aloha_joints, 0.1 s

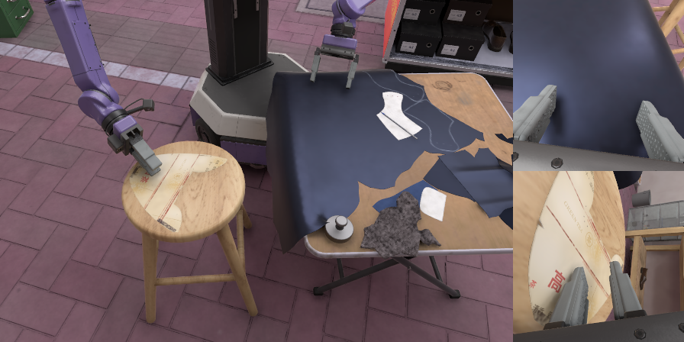R joints 64 107 60 99 -137 39 103, 375 -560 19, 89 17 -43, 42 8 90, 28. L joints 69 46 69 130 2 51 46, 371 5 19, 41 -56 -72, -80 -59 0, 94. Torso joints 412. Camera 1000 -701 712, -52 37 -77, 58 82 0
[1.200, 0.809, 1.207, 2.266, 0.043, 0.883, 0.805, 1.00, 1.116, 1.867, 1.052, 1.719, -2.393, 0.680, 1.799, 0.30, 0.412]

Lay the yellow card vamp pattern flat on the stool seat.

[1.199, 0.798, 1.200, 2.251, 0.053, 0.887, 0.799, 1.00, 1.096, 1.897, 1.099, 1.748, -2.425, 0.648, 1.849, 0.30, 0.411]
